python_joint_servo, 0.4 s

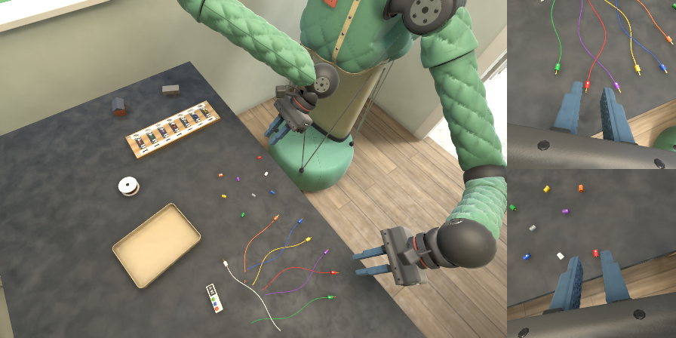R joints 101 7 -108 120 -119 96 132, 600 143 94, 61 -19 -77, -29 -96 0, 22. L joints 12 52 10 109 -103 85 -26, 714 540 96, 49 -43 -76, -66 -75 0, 22. Torso joints 578. Camera 998 452 742, -37 -35 -86, -72 70 3
right.servo_j([1.768, 0.121, -1.883, 2.097, -2.077, 1.684, 2.304])
right.gripper.move(0.022)
left.servo_j([0.203, 0.911, 0.183, 1.905, -1.791, 1.478, -0.458])
left.gripper.move(0.022)
torso.move(0.578)

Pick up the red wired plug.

right.servo_j([1.717, 0.131, -1.949, 2.049, -2.159, 1.631, 2.291])
left.servo_j([0.213, 0.858, 0.112, 1.865, -1.851, 1.430, -0.504])
